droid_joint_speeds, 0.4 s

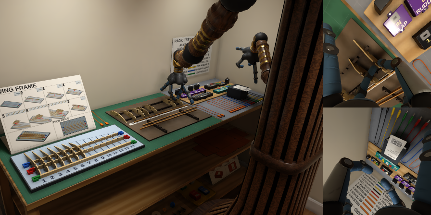R joints 45 -2 -3 125 0 -83 -110, 518 -623 1007, 49 -42 -77, 42 88 -22, 37, tips 0 -29 163, 146 0 157, 0 28 163, -146 0 158. L joints -25 46 -23 36 17 -80 128, 717 -160 808, 0 1 -100, 0 -100 -1, 11, tips 0 15 179, 144 0 159, 0 -15 179, -146 0 158. Torso joints 504. Base. Camera -478 1077 1483, 67 -62 -40, -66 -75 5

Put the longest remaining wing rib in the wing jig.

[0.00, 0.00, 0.00, 0.00, 0.00, 0.00, 0.00, 0.81, 0.000, 0.000, 0.000, 0.000, 0.000, 0.000, 0.000, 0.000, 0.000, 0.000, 0.000, 0.000, 0.00, 0.00, 0.00, 0.00, 0.00, 0.00, 0.00, 0.99, 0.000, -0.012, 0.000, 0.000, 0.000, 0.000, 0.000, 0.011, 0.001, 0.000, 0.000, 0.000, 0.000, 0.000, 0.000, 0.000]
